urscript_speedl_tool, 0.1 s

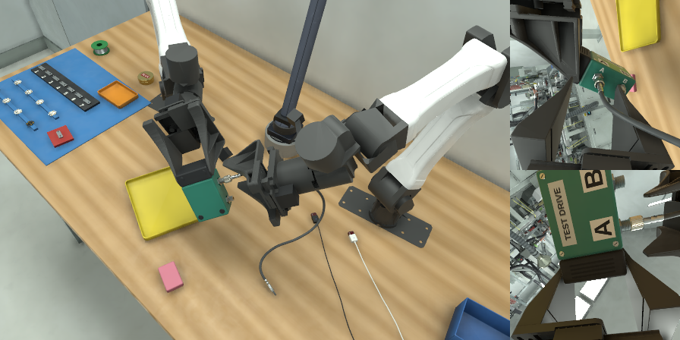R -95 520 424, 6 -3 -100, 92 -39 7, 60. L -24 517 425, -90 44 5, 43 89 -14, 54. Camera 719, 1 77 64, 100 -2 0

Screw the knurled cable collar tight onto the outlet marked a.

speedl(in_tool([0.004, 0.009, -0.001, -0.06, 0.02, 0.00]), a=5) # right
rq_move(86) # right
speedl(in_tool([0.005, -0.011, -0.008, 0.15, -0.54, -1.79]), a=5) # left
rq_move(73) # left
